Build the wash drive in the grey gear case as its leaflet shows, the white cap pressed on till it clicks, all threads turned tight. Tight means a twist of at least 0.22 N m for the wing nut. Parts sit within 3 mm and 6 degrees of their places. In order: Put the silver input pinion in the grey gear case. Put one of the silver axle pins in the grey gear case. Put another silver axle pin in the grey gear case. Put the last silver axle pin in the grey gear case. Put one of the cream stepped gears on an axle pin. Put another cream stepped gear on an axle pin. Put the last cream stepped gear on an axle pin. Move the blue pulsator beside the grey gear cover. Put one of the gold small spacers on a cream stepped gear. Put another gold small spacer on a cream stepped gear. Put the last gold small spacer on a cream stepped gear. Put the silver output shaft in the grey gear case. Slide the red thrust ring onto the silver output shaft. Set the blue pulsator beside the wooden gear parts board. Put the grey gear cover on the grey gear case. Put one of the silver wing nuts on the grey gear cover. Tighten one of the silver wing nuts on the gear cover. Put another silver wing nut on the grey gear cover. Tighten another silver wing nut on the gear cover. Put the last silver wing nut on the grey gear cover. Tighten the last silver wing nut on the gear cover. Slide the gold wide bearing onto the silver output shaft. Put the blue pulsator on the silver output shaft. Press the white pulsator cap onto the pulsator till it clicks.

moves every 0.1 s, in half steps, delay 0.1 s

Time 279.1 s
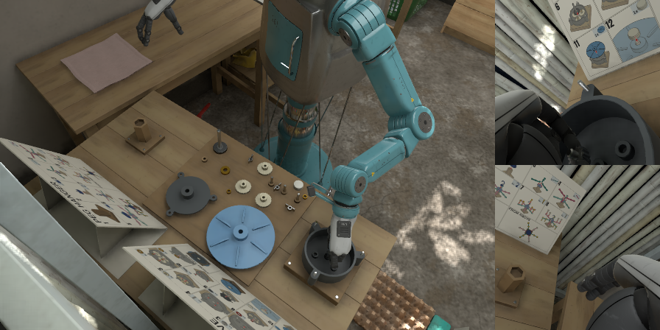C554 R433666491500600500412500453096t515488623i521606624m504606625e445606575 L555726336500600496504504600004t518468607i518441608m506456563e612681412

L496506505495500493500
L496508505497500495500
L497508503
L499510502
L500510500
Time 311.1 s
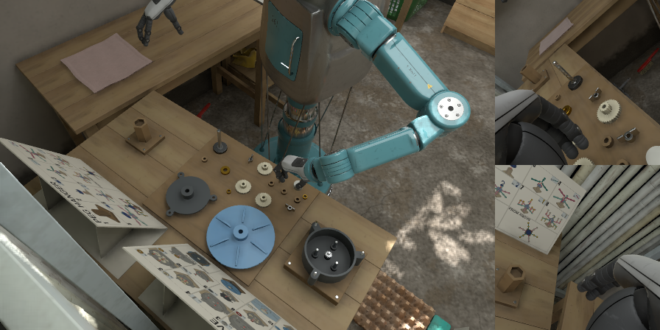C554 R433666491500600500412500453096t515488623i521606624m504606625e445606575 L530717391497600504579505439030t515476624i521431625m504431625e614652393

L453526575500500500500i500499500
L457528571498500499500e464532490
L458530566e473570511
L464532559e475574518
L474532541
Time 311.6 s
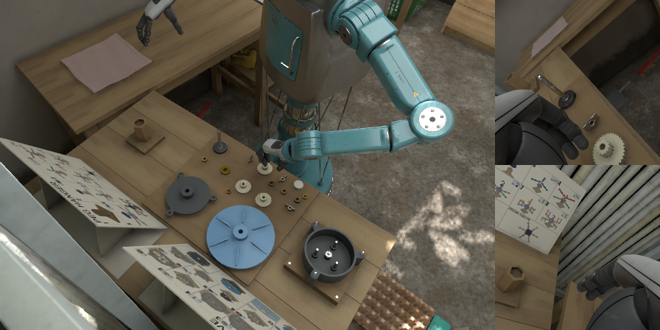C554 R433666491500600500412500453096t515488623i521606624m504606625e445606575 L518724411498600502579503439029t515475624i521431625m504431626e605657390

L484524523
L495512509
hold
hold
hold
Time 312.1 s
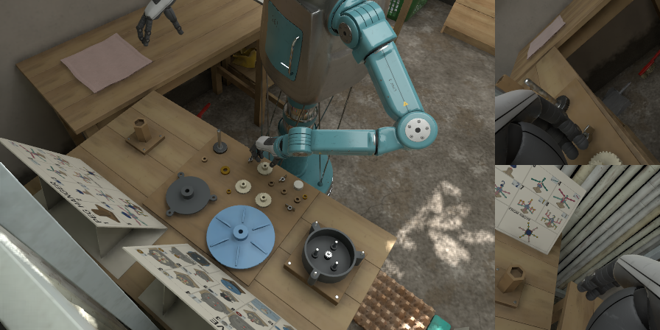C554 R433666491500600500412500453096t515488623i521606624m504606625e445606575 L515729417497600502579504439029t515475624i521431625m504431626e602666393

L498514499t500495500i500504500m500506500
L498528496
L500530497t500495500i500504500m500506500
L500522500t500496500i500504500m500506500
L500512500t500496500i500504500m500506500
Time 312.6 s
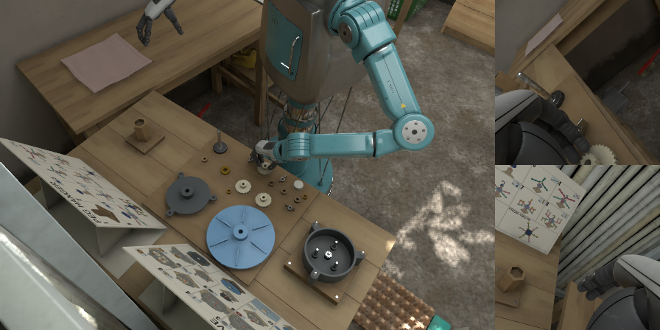C554 R433666491500600500412500453096t515488623i521606624m504606625e445606575 L515734416497600503579504439019t515470624i521435625m504437626e602668394

Lt500496500i500504500m500506500
Lt500496500i500505500m500506499
Lt500497499i500501500m500502499
L500502500t500491497i500504498m500502498
Lt501485495i500507497m501504498
Lt501484495i500509497m501505498
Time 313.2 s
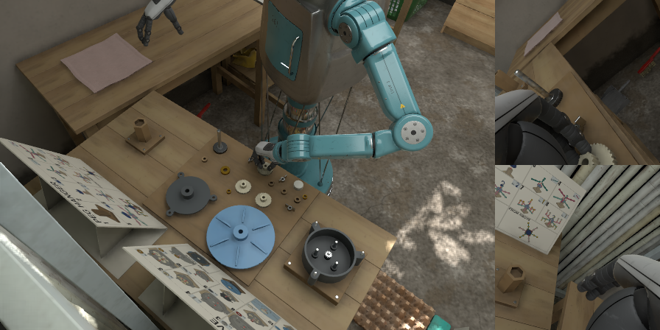C554 R433666491500600500412500453096t515488623i521606624m504606625e445606575 L515735416497600503579504439012t516468624i521439625m504442626e602669394

Lt501487496i499508498
Lt500490497i499506498m500505498
hold
L500496500
L501480498
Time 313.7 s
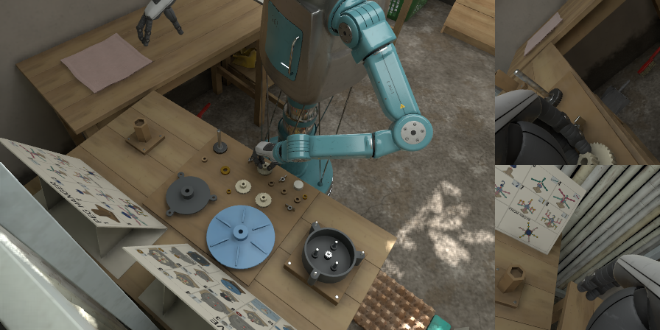C554 R433666491500600500412500453096t515488623i521606624m504606625e445606575 L514735416497600503579504439011t516467624i521439625m504442626e602669395

L505462491
L521452465
L537450443
L540456437
L536466441t501488496i500508497m500506497e517426486
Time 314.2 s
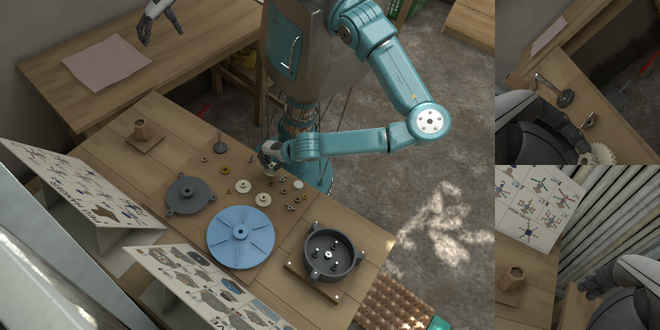C554 R433666491500600500412500452096t515488623i521606624m504606625e445606575 L520724408497600502579504439011t516467624i521439625m504442626e605656389

L534468440t501486495i500509497e529472509
L542466431500498500500t501485495e545510530
L551462420498496499500
L556464414498494499500
L556466411500492497500
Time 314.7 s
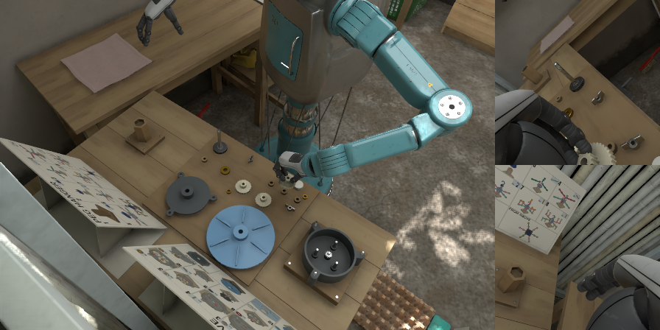C554 R433666491500600500412500453096t515488623i521606624m504606625e445606575 L531715389497600502580504441010t516466624i522440625m504443625e614650393

L556470411500488497500
L556474411500484497500e511500509
L557478412500482497500e506498505
L557482410498478499500e503500503
L557490410500472500500
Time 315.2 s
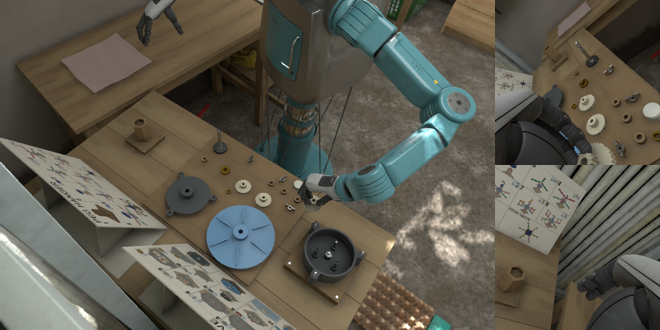C554 R433666491500600500412500453096t515488623i521606624m504606625e445606575 L546707365497600502588504452010t516466624i522440625m504443625e618652397

L557500412501470498500
L550518422500470497500
L540534437498472499500e492498494
L524542462498480499500
L511538483
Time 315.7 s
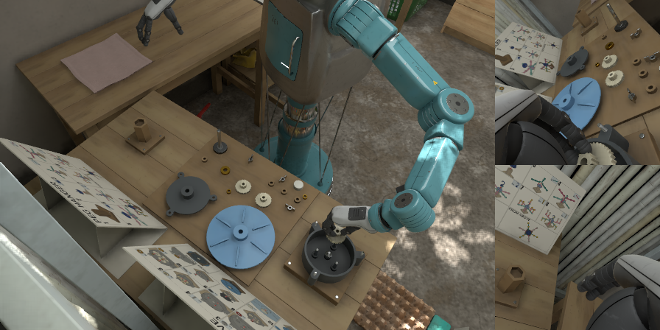C554 R433666491500600500412500453096t515488623i521606624m504606625e445606575 L559710345496600501597504476010t516466624i522440625m504443625e617653396

L504524495500496497500
L501508498t501490497i499506498m501504498
L500502500498500499500
L500500500
hold
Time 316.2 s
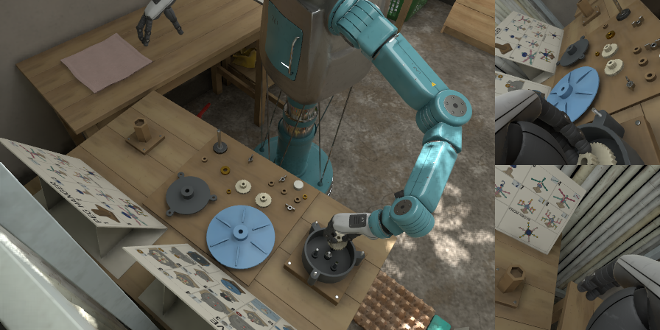C554 R433666491500600500412500453096t515488623i521606624m504606625e445606575 L560715344497600501598503478010t516466624i521440625m504442625e616653395

L502504501
L502508504
L500512503
L500516500
L500526500
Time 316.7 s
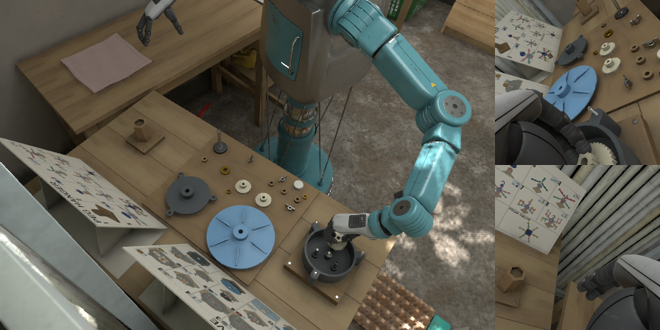C554 R433666491500600500412500453096t515488623i521606624m504606625e445606575 L560717344497600501597503478010t516467624i521440625m504442625e616654396

L502534501
L500532500
L500524500
L500514500
hold
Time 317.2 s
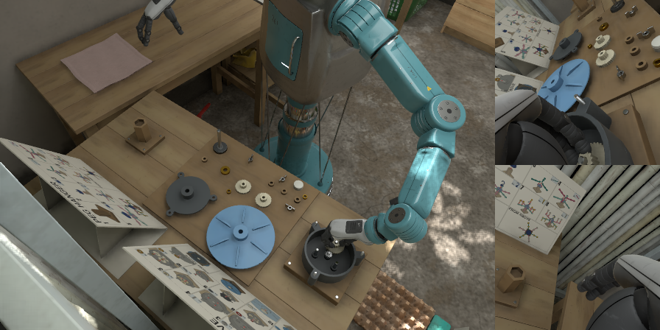C554 R433666491500600500412500453096t515488623i521606624m504606625e445606575 L560724344497600501598503478010t516467624i521440625m504442625e614657395

hold
Lt501491497
L500498500t500495499i500503499m500502499
Lt500499500i500499500m500499500
L500498500t500501500
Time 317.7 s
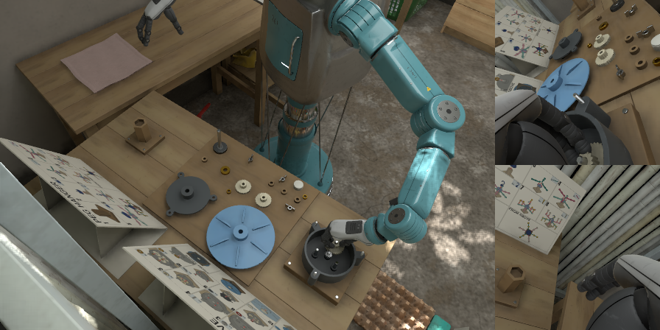C554 R433666491500600500412500453096t515488623i521606624m504606625e445606575 L560724344497600501598503478011t516467624i521439625m504442625e614657395

L500498500t500501500i500498500m500498500
L500496500t500502500i500498500m500498500
L500492500t500503500i500497500m500497500
L500476500t500506500i500494500m500491500
L500458500
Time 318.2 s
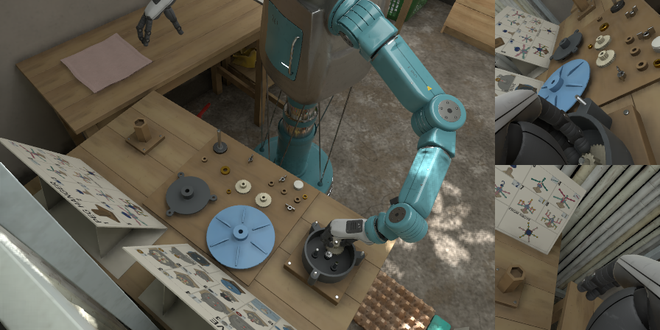C554 R433666491500600500412500453096t515488623i521606624m504606625e445606575 L560722344497600501598503478018t515470624i521436625m504438625e614657396

L500440500e516476503
L500426500e516476503
L500426500e512480502
L500434500
L500448500
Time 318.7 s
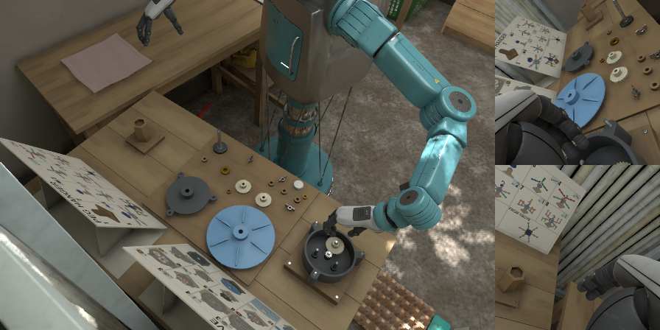C554 R433666491500600500412500453096t515488623i521606624m504606625e445606575 L560705344497600500598503478028t515475624i521431625m504431625e618652396

L500462500
L500480500
hold
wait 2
L502502501501498498500
L503506505503492497500
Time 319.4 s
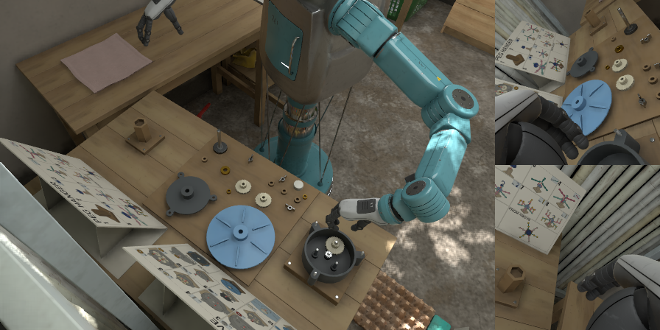C554 R433666491500600500412500453096t515488623i521606624m504606625e445606575 L560698344497600501598503478028t515475624i521431625m504431625e619650396

L506510508504482493500e508518512
L508514509503472487500e509530518
L506514508503464484500e506540524
L505514507502456486500e507540526
L502512504500448487500e506544531
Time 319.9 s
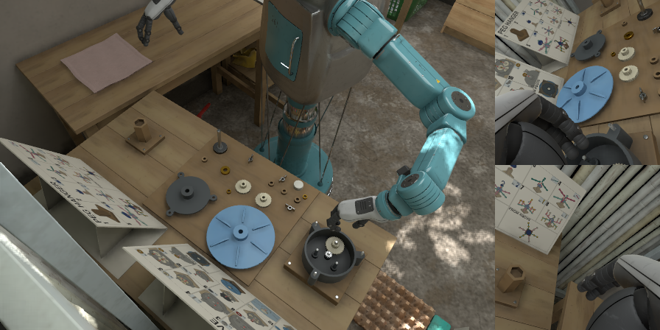C554 R433666491500600500412500452096t515488623i521606624m504606625e445606575 L562701346506600504600494498028t515475624i521431625m504431625e620656400

L497506500496442492500e500552534
L494500498494438498500e496556536
L492494494492438504500e493552533
L491488492491442508500e491546529
L492486491491450511500e489538525
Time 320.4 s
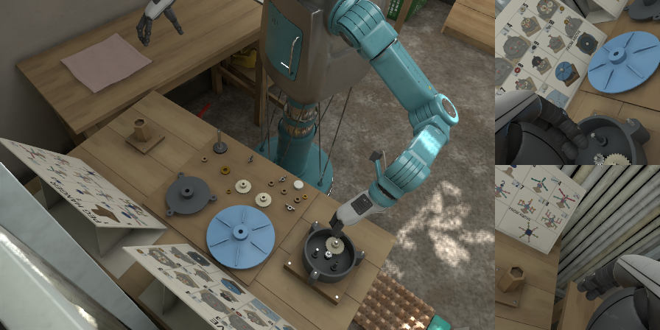C554 R433666491500600500412500453096t515488623i521606624m504606625e445606575 L561702346508600505586490550028t515475624i521431625m504431625e620669409

L494486492492462509500e489530519
L497488495494474508500
L497494497496486505500
hold
hold
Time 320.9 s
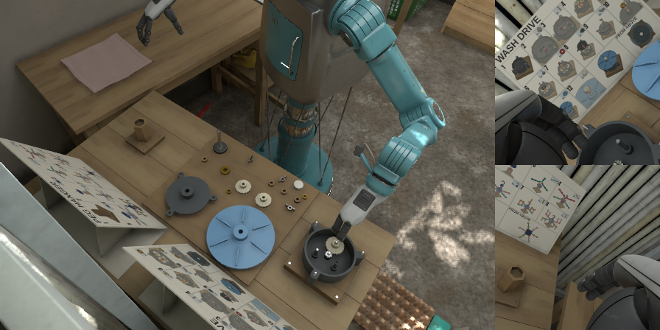C554 R433666491500600500412500453096t515488623i521606624m504606625e445606575 L559699344500600500567500575028t515475624i521431625m504431625e618676413

hold
L487498513
L471496528
L452508546
L437522557
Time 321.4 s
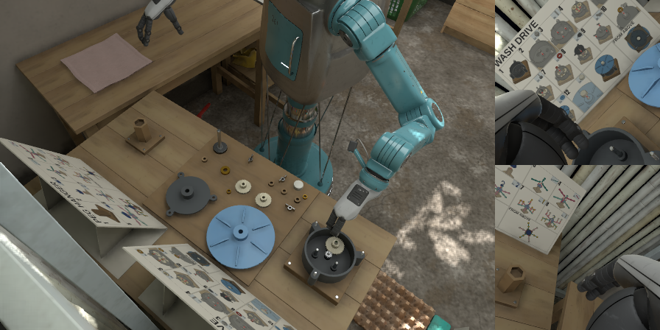C554 R433666491500600500412500453096t515488623i521606624m504606625e445606575 L555699348500600499566500575028t515475624i521431625m504431625e618677414

L432532563500502503500
L431536564
L432540563
L430542562499502502500
L432544563
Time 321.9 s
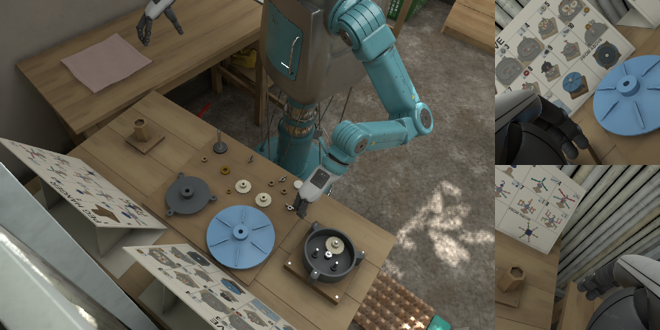C554 R433666491500600500412500453096t515488623i521606624m504606625e445606575 L537708365499600499567501574028t515475624i521431625m504431625e614683417

L433544561
L433548561
L436550558500500503500
L444548552
L453544544499502502500
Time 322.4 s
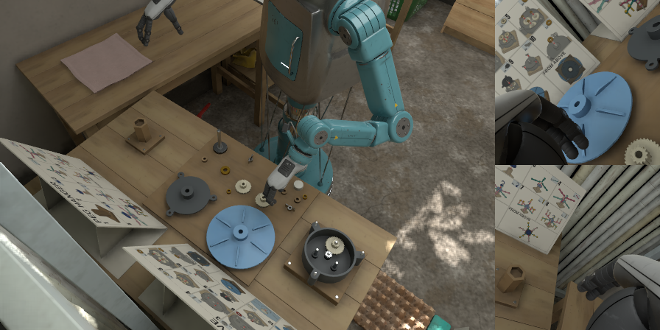C554 R433666491500600500412500453096t515488623i521606624m504606625e445606575 L519721381498600499567502574028t515475624i521431625m504431625e604692421

L466540531
L480534517
L494520508
L497506503
hold
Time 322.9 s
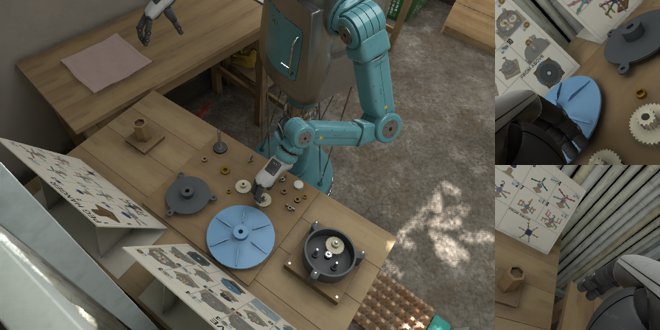C554 R433666491500600500412500453096t515488623i521606624m504606625e445606575 L512729387498600498568503573028t515475624i521431625m504431625e599697426

hold
L500514497t500497500i500501501m500503500
L499528494t500495500i500503501m500505500
L500530497i500504500m500505500
L500524500t500496500i500507500m500506500
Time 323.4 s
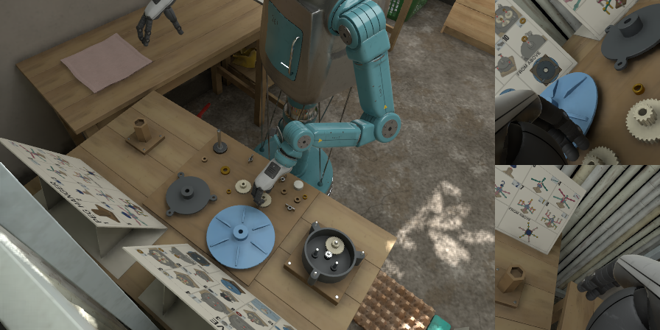C554 R433666491500600500412500453096t515488623i521606624m504606625e445606575 L512733387498600498568503573023t516471624i521433626m504434626e599697427

L500514500t500496500i500506500m500505500
Li500506500m500506500
Lt499496500i500507500m500506500
Lt499501500i500502500m500506500
Lt500494498i499504498m500501499
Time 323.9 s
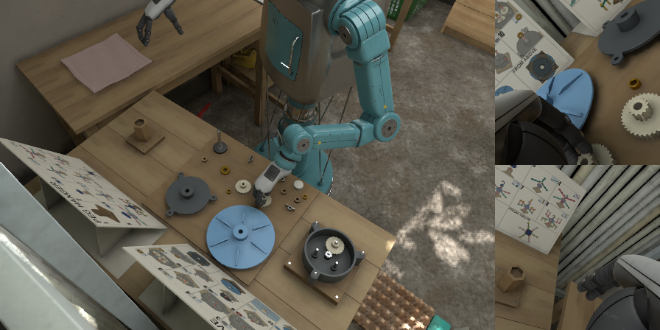C554 R433666491500600500412500453096t515488623i521606624m504606625e445606575 L512735387498600498568503573012t515469625i522440626m504442626e599697428

Lt501487496i499507497m500502498
hold
hold
L504478495500498500500m501503498
L509456489500494500500t501490497
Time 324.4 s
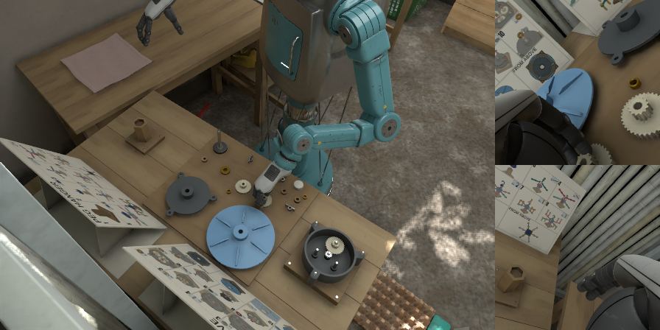C554 R433666491500600500412500453096t515488623i521606624m504606625e445606575 L512735387498600498568503573011t515467624i521441626m504441626e599697428

L523444467500482500500m500504498
L540442442500472500500
L552444426500468500500
L556452417500470500500t501488496i499508497
L559462414500476500500i499509497
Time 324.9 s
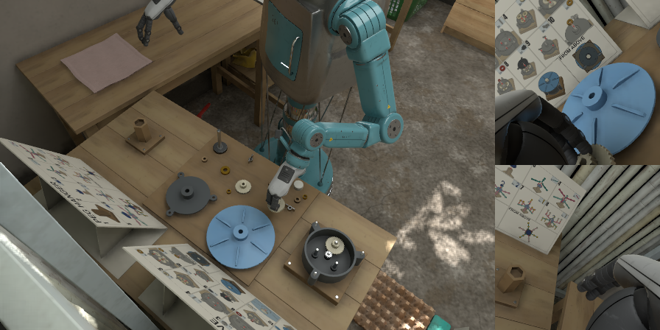C554 R433666491500600500412500452096t515488623i521606624m504606625e445606575 L522720373498600498551503586011t515467624i521441626m504441625e599695424

L562468411498482499500t501487496m501505498
L564474410500488497500t502486496i499510497
L563478412500492500500
L559486417
L552494426498498499500t501486495i500510496
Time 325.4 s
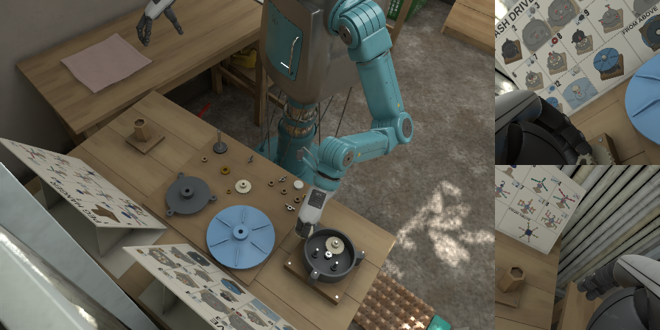C554 R433666491500600500412500453096t515488623i521606624m504606625e445606575 L538713349498600498540503592010t516466624i521441626m504441625e603689416

L538508445
L524518465
L513514485
Lt501491497i499506498m500504498
L500500500
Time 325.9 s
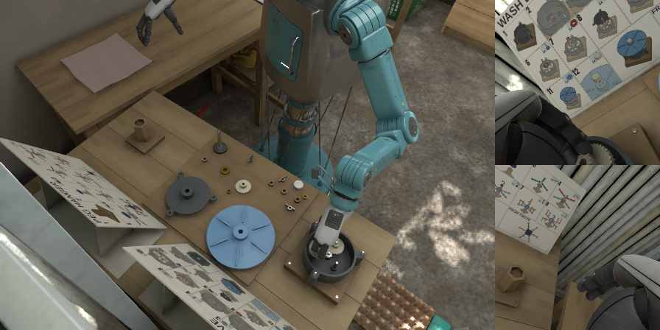C554 R433666491500600500412500453096t515488623i521606624m504606625e445606575 L546715338499600498539503592010t515466624i522442625m504441625e605686412

hold
Lt501490497
L499502502497500503500
L499504504496500505500
L499510504
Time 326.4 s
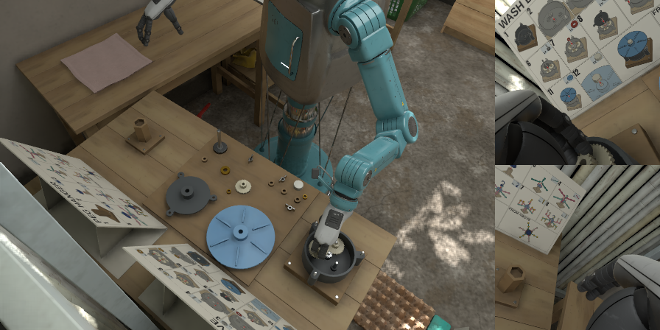C554 R433666491500600500412500453096t515488623i521606624m504606625e445606575 L546715338497600496539504592010t515467624i522441625m504441625e605687413

L499516502
L499526502
L500532500
L500532500
L500528500
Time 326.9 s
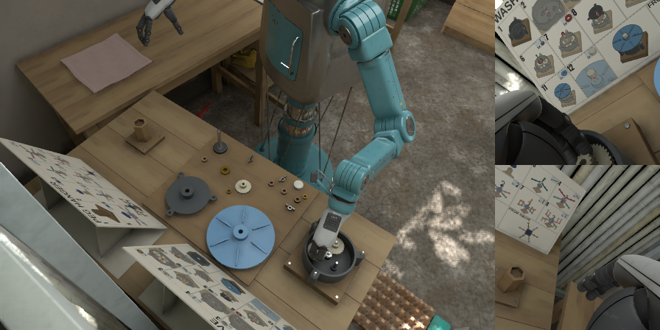C554 R433666491500600500412500453096t515488623i521606624m504606625e445606575 L546721339497600496539505592010t515467624i522441625m504441625e604688416

L500516500
hold
hold
hold
Lt501495499i499503499m500502500
L500498500t501500500i500501500m500501500
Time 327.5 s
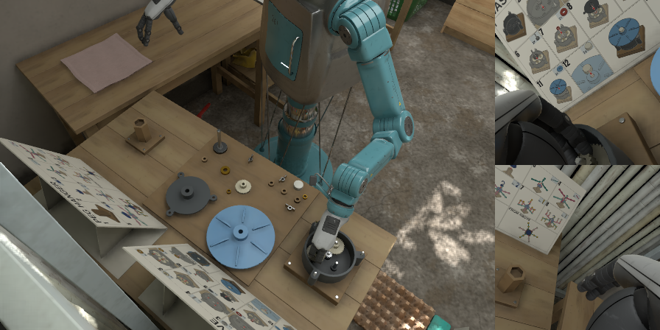C554 R433666491500600500412500453096t515488623i521606624m504606625e445606575 L546724339497600496539505592010t515467624i522441625m504441625e604689417

Lt500501500i500499500m500499500
L500498500t500501500i500499500m500498500
L500496500t500502500i500498500m500497500
L500490500t500502500i500497500m500497500
L500472500t500507500i500492500m500492500
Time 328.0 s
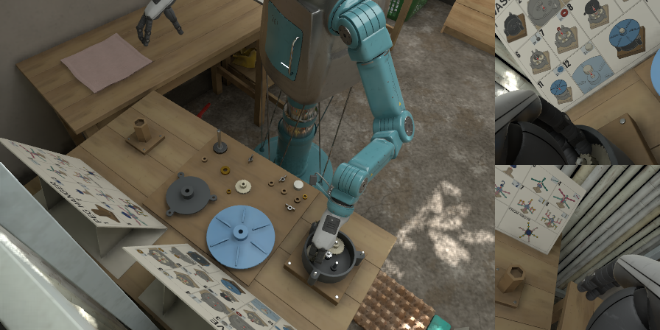C554 R433666491500600500412500453096t515488623i521606624m504606625e445606575 L545723339497600496539505592016t515470624i522439626m504439625e604689417

L496456505t500505500
L474456531500510500500
L451468558500522500500
L438486574500528500500
L435500578500530500500
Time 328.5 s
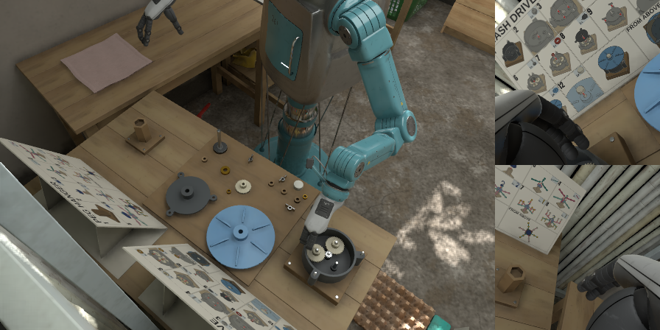C554 R433666491500600500412500453096t515488623i521606624m504606625e445606575 L539714347497600496548506587028t515475624i522431626m504431625e605688416

L433508580501530498500
L432510581503530500500
L432512581502532501500
L433514580500532500500
L435518578500530500500
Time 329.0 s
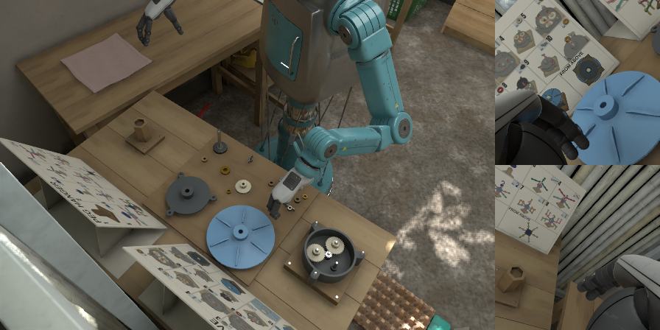C554 R433666491500600500412500453096t515488623i521606624m504606625e445606575 L520717369496600497571505570029t515475624i522431626m504431625e603691418

L433520577501530498500
L432522579503530500500
L436526577502528501500
L442528569500526500500
L450528560500522500500
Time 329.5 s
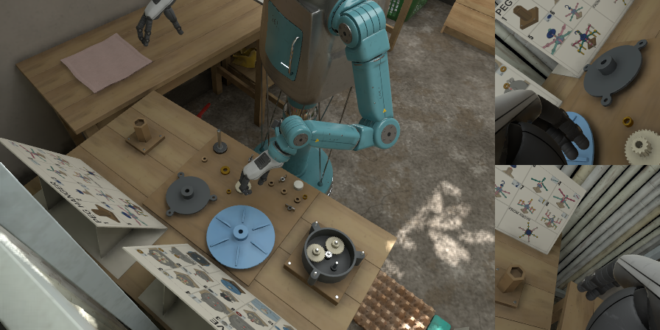C554 R433666491500600500412500453096t515488623i521606624m504606625e445606575 L503723390497600498587504548029t515475624i522431626m504431625e595694418

L464528543502516501500
L478528526502510501500
L490516512
L497506503500502500500
hold
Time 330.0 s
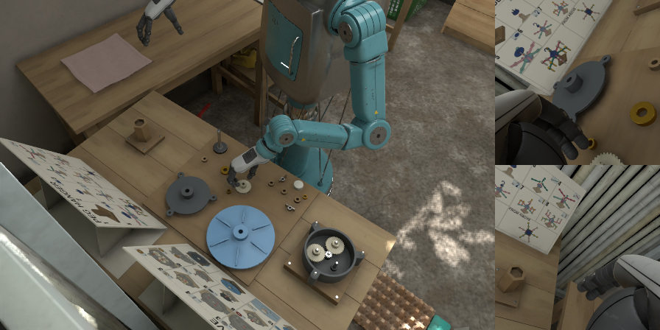C554 R433666491500600500412500453096t515488623i521606624m504606625e445606575 L496729399496600499592504539029t515475624i522431626m504431625e590697420

hold
L503514500t500497500i500504500m500503500
L506526499t500495500i500506500m500505500
L504530498t500495500i500506500m500505500
L501526498t500496500i500506500m500506500
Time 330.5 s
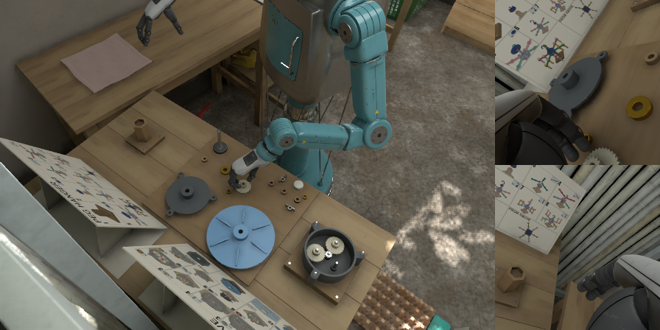C554 R433666491500600500412500453096t515488623i521606624m504606625e445606575 L496733399496600499592504538022t515472624i522436626m504435625e591697421

L500514500t500496500i500506500m500506500
Lt500496500i500506500m500506500
Lt500501500i499501499m500506500
Lm500506500
Lm501506499
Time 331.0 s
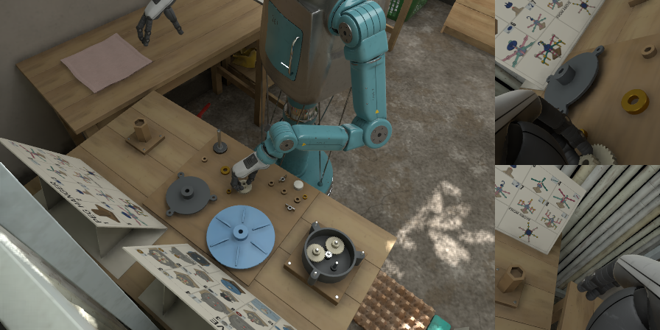C554 R433666491500600500412500453096t515488623i521606624m504606625e445606575 L497735399496600499592504538013t515470625i521440626m504443626e591697422

Lt500494499i500505499m501500499
Lt501487497i500508498m500501498
Lm500500499
Lt501488497i500507498m500503499
Lt501488497i499508498
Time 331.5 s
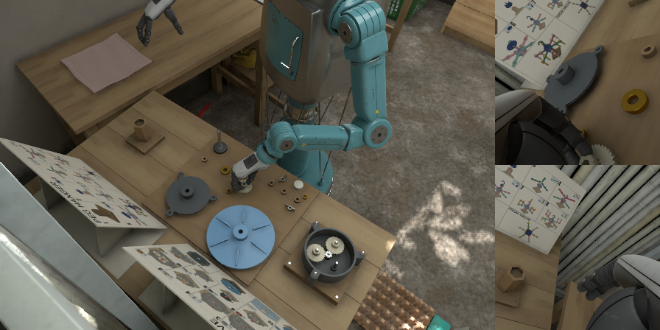C554 R433666491500600500412500453096t515488623i521606624m504606625e445606575 L497735399496600499592504538011t515469624i521442625m504444625e591698422

L500498500m500504498
L503480497
L510462488
L531452466
L551452446
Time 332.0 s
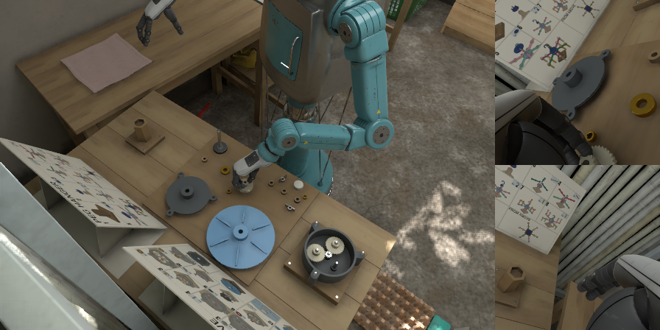C554 R433666491500600500412500453096t515488623i521606624m504606625e445606575 L498730397496600499592504538011t515469624i521442626m504444625e592697420

L562454432
L567458426
L570464423i500509497
L571468421t502486496i500510496
L571470421t502485495i499511495m501504498
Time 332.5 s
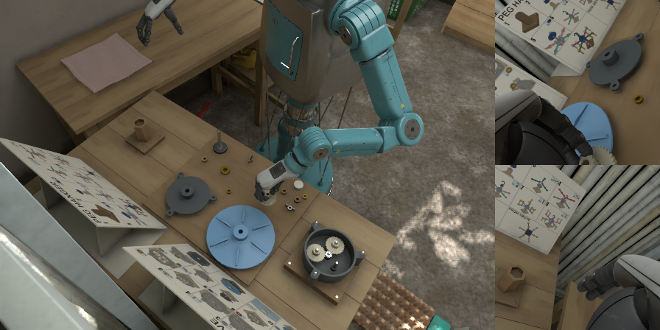C554 R433666491500600500412500452096t515488623i521606624m504606625e445606575 L516718377496600499592504538010t515469624i521442626m504444625e605685411

L571472421t502484495i499511496
L572474420
L572478420
L572480420
L572484420
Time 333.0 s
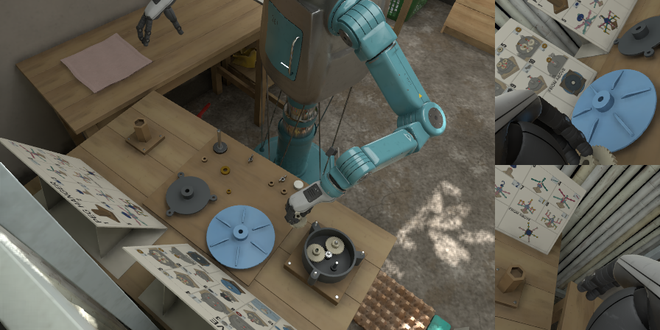C554 R433666491500600500412500453096t515488623i521606624m504606625e445606575 L535711356496600499592504538010t515468624i521442626m504444625e615674408

L572488417
L572494420
L567504426
L557514435
L539526457
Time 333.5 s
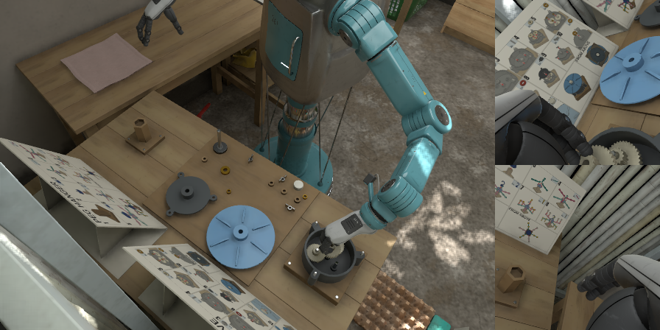C554 R433666491500600500412500453096t515488623i521606624m504606625e445606575 L554710335496600499592504538010t515468624i521442626m504444625e615669403

L521532478
L508522491
Lt503489497i499509497m500503499
L500500500
hold
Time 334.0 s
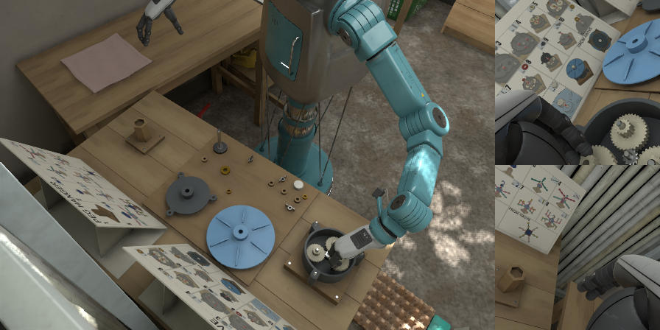C554 R433666491500600500412500453096t515488623i521606624m504606625e445606575 L558715330496600499592504538010t515469624i521442626m504444625e613669401

hold
L498500499503500505500
L497502497505500509500
L497508497
L500516500
